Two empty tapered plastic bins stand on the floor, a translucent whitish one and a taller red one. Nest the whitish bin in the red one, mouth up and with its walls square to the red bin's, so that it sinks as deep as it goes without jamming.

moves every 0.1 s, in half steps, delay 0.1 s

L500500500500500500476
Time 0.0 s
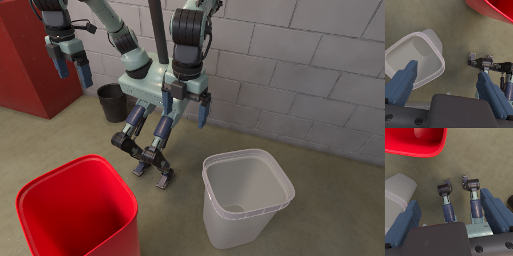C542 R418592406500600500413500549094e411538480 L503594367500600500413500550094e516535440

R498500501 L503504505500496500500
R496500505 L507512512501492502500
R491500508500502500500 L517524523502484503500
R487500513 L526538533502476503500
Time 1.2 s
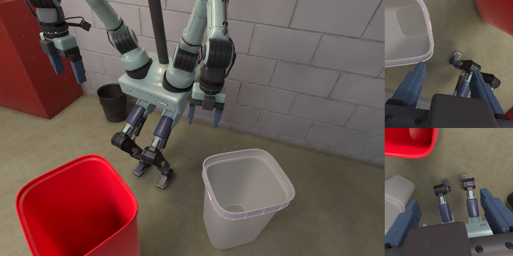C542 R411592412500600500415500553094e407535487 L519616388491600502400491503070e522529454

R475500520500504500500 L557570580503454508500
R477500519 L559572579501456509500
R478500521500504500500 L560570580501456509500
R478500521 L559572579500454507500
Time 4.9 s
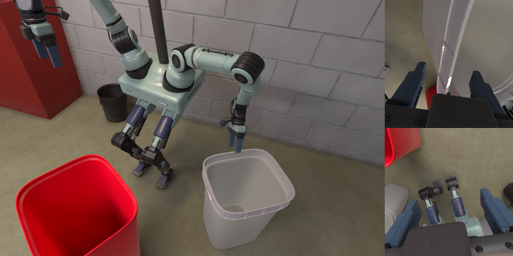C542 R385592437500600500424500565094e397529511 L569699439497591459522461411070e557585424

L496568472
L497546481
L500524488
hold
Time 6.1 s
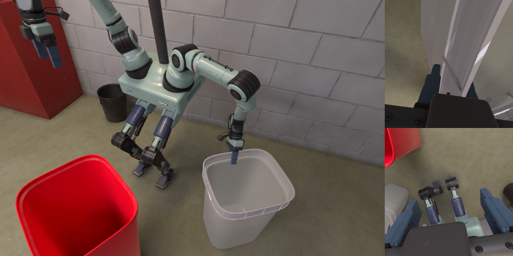C542 R385592437500600500424500565094e397529511 L568717433497592460522462410027e556598421

hold
L504490488502500499500
L506480475506500501500
L512466459511500503500
L515452448515500502500
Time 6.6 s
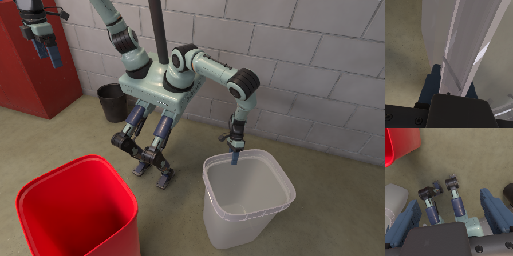C542 R385592437500600500424500565094e397529511 L569715430496593463522465409027e555596420

L517436440517500504500
L519418436515500502500
L517416440511500503500
L515422448507500500500
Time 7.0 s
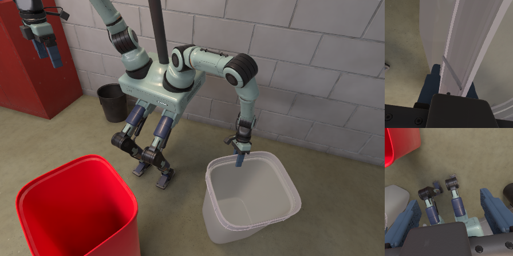C542 R385592437500600500424500565094e397529511 L571707422494596474523476406028e549583419

L511436458502500499500
L507448470499500498500
L507464481
hold
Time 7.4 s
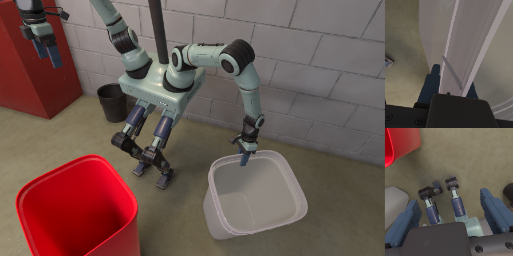C542 R385592437500600500424500565094e397529511 L572696415492598482523484404028e544572420

hold
L502492499
L500492500496500500500
hold
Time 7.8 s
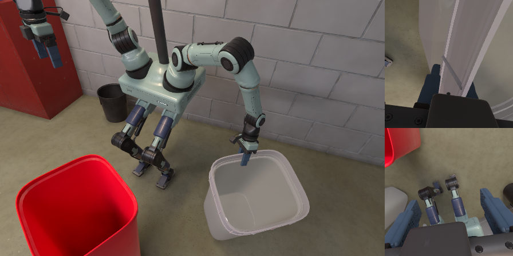C542 R385592437500600500424500565094e397529511 L573695414493598482524484404028e543570420

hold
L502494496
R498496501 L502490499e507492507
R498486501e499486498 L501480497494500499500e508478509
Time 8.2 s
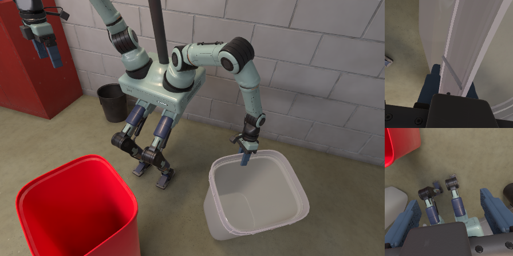C542 R385592437500600500424500565094e397529511 L573695414492598481523484404028e543570420

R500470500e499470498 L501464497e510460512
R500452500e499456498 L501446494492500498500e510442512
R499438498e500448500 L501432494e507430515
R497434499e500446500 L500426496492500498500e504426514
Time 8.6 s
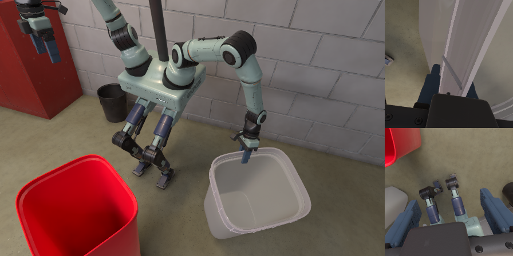C542 R385586437500600500424500565094e397525511 L573689414493598481523483404028e544566421

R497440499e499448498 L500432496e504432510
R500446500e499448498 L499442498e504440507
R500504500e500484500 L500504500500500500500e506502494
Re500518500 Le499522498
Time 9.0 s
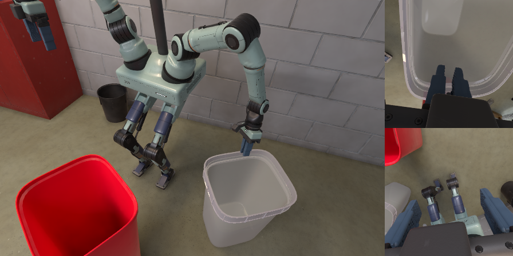C542 R385576437500600500424500565094e397517511 L573678414493597478523480405014e545554422

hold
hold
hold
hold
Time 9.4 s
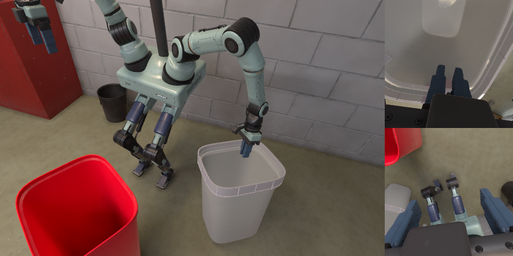C542 R385580437500600500424500565094e397519511 L573682414493597479523481405014e544557422

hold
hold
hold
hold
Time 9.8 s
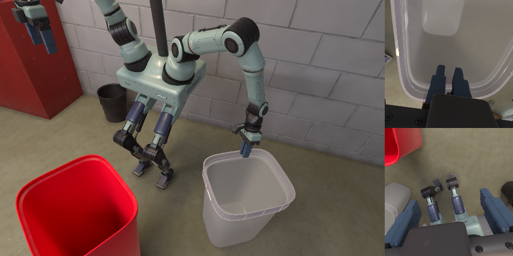C542 R385580437500600500424500565094e397519511 L573682414493597479523481405014e544557422

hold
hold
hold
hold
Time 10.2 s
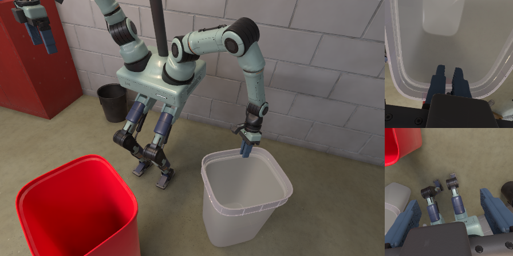C542 R385580437500600500424500565094e397519511 L573682414493597479523481405014e544557422

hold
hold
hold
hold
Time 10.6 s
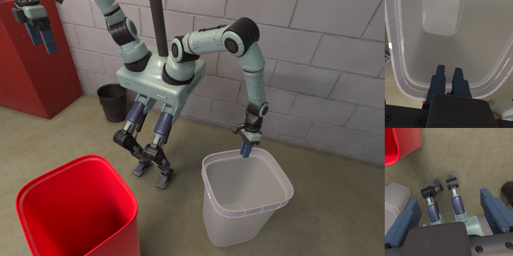C542 R384580437500600500424500565094e397519511 L573682414493597479523481405014e544557422

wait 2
L500502514497500499540
L499504532494502499540
L498506560492502498540
L497504582488504496516
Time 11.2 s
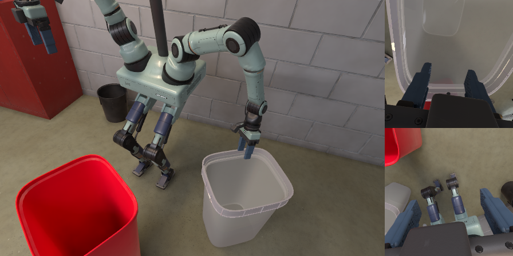C542 R384580437500600500424500565094e397519511 L573682417493597477523479405065e545557423

L496504606483504496500
L496506618481506496500
L496512614481506496500
L497516596481506496500
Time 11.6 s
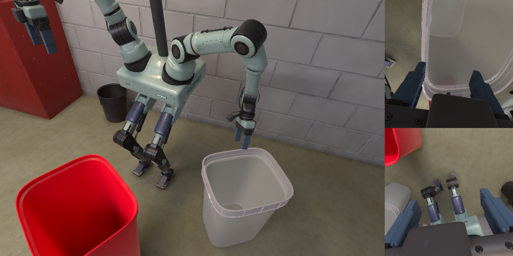C542 R384580437500600500424500565094e397519511 L572683431494595470520471406070e552559427

L496524564483504496500
L495526534486504497500
L497522511491502496500
L501512502494502499500
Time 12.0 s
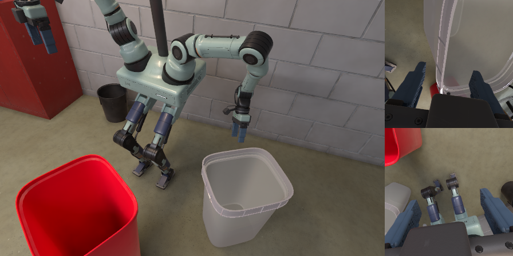C542 R385580437500600500424500565094e397519511 L571687444496591459517461410070e561568431

L500504500
hold
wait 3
L499500498
hold
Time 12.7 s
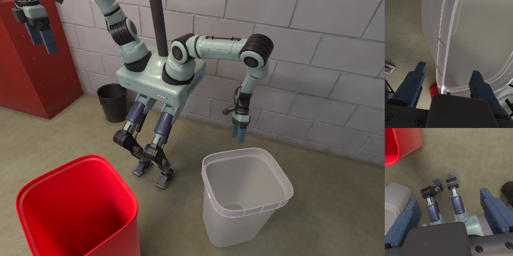C542 R385580437500600500424500565094e397519511 L571688444496591458516459410070e563571431

hold
L492522498500498500500
L485546495503494501500
L480574484503492501500
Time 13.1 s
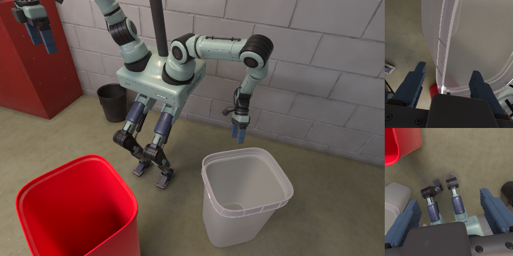C542 R384580437500600500424500565094e397519511 L571688444496591458516459410070e563571431

L484588475503492501500
L489596467503494501500
L493596462
L495586463500498500500
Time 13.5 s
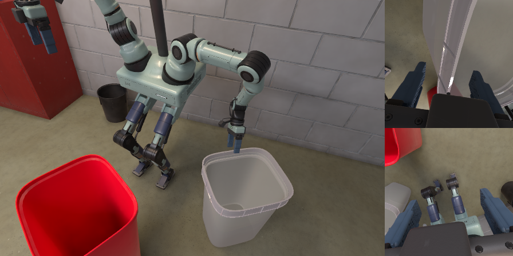C542 R384580437500600500424500565094e397519511 L568704440497591459521461410070e563583428

L499572468
L497552476
L499534484
L499518491
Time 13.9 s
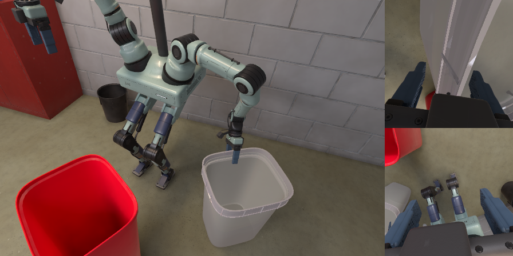C542 R385580437500600500424500565094e397519511 L568715435497591459521461411070e561595426

hold
hold
L500500500500500500460
L500500500500500500460
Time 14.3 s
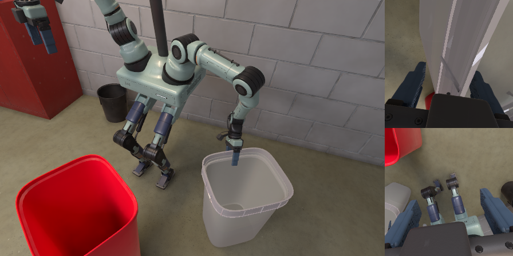C542 R384580437500600500424500565094e397519511 L567717434497591459521461411070e561597426

L500500500500500500460
L500500500500500500484
hold
hold
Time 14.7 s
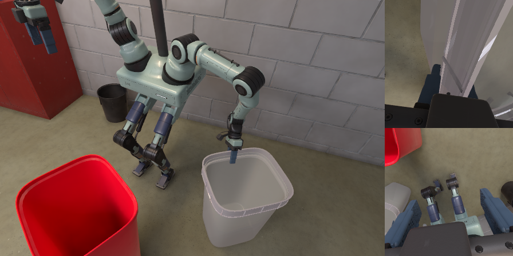C542 R385580437500600500424500565094e397519511 L567718434497592460521462410027e561597426

hold
hold
L504490488502500499500
L507480474506500501500
L511466458511500503500
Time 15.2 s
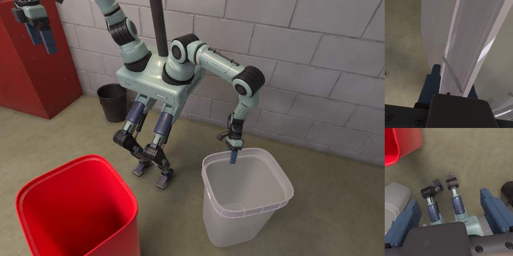C542 R385580437500600500424500565094e397519511 L568717434497592461522463410027e561596425

L515452448514500503500
R500500500 L514436439517500504500
L515420438517500504500
L515418441513500501500e478406502
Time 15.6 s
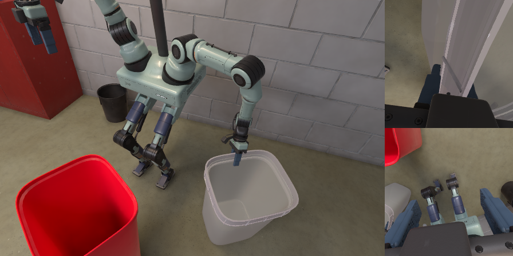C542 R385580437500600500424500565094e397519511 L569710425494596472523474406027e557585422

L516424450510500501500e485422510
L514436458502500499500
L509446469498500501500
L505464482
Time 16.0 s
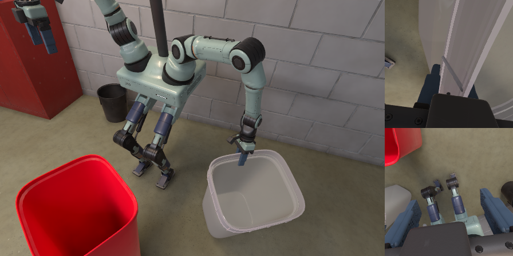C542 R385580437500600500424500565094e397519511 L571698417492598482523484404028e553571422

L505478490494500499500
hold
hold
hold
